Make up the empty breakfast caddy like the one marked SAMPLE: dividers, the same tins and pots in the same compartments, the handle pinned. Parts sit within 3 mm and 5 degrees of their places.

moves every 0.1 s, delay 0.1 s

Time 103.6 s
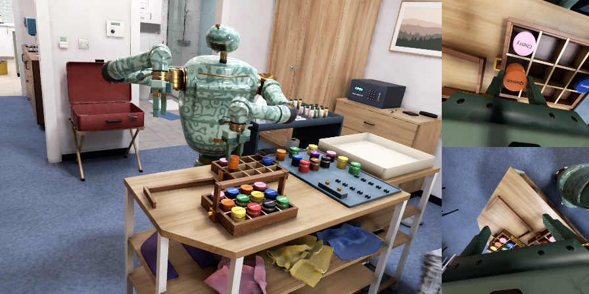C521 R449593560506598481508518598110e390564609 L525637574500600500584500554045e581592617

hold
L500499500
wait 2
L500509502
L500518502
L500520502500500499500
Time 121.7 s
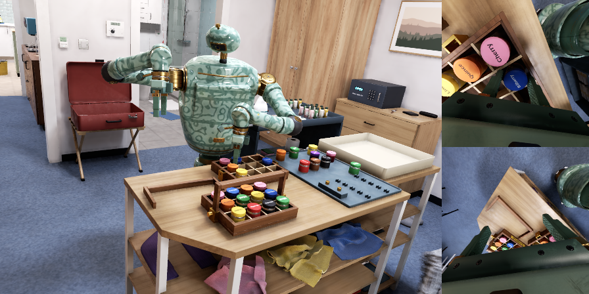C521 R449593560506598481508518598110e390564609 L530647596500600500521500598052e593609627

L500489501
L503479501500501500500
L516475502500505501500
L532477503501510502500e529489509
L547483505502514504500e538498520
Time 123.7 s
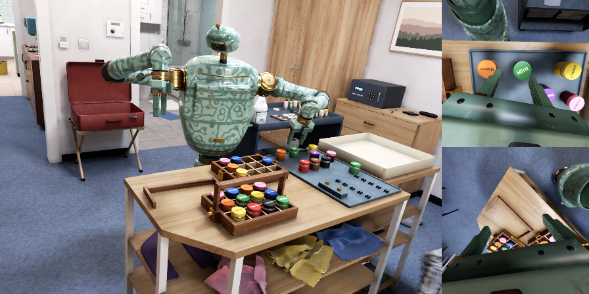C521 R449593560506598481508518598110e390564609 L605636645491596526595500532060e641587694

L506501509502503500500
L502500503501501500500
hold
hold
hold
L499510500
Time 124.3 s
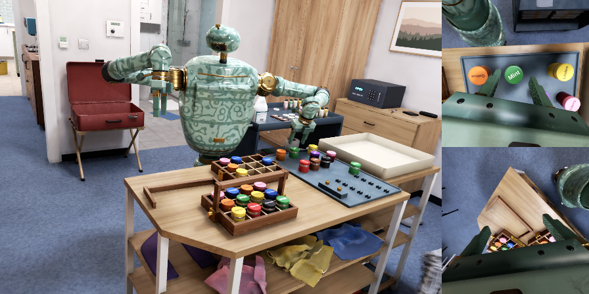C521 R449593560506598481508518598110e390564609 L607636649492596528596500528060e641582699

L499519500
L499521500500501500500
L499518500
L499512500
L500506500500500500476
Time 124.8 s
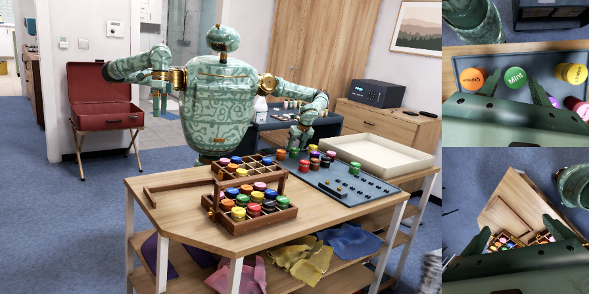C521 R449593560506598481508518598110e390564609 L606645649492595529596500527060e641586698

hold
hold
L500500501
L500498501
L500489500498500499500
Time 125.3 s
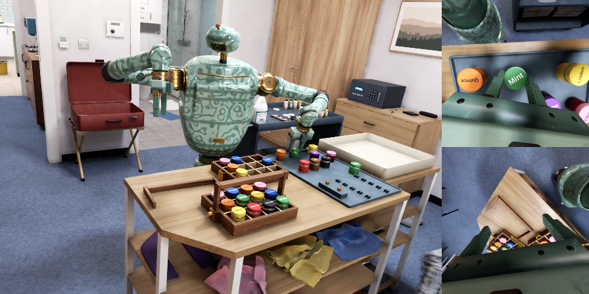C521 R449593560506598481508518598110e390564609 L606646649492595529596500527045e641586698

L500476498496499498500
L500462495493498498500
L500454488491495497500
L499459471490485496500
L498471454488475496500
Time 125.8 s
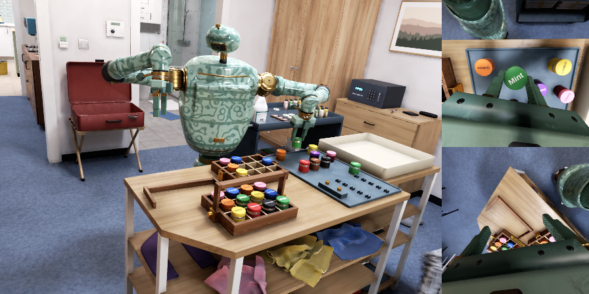C521 R449593560506598481508518598110e390564609 L606629644496598517594498533045e642579700

L497484444488470496500
L496492442488468496500
L496496442488467496500
L495497445489467497500
L490497449490467499500
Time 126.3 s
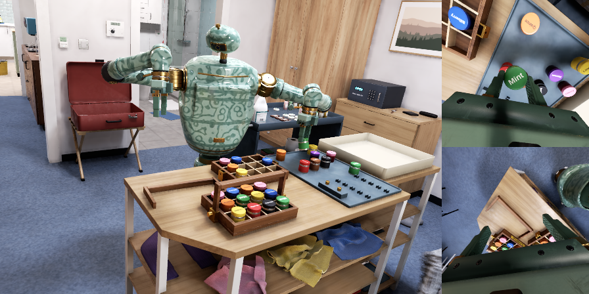C521 R449593560505598481508518598110e390564609 L606623615500600495561504579045e640590680

L484497454492467500500
L479498460494466502500
L475499465495466503500e483502464
L471500470496466505500e482501466
L467500473496466506500e482498469
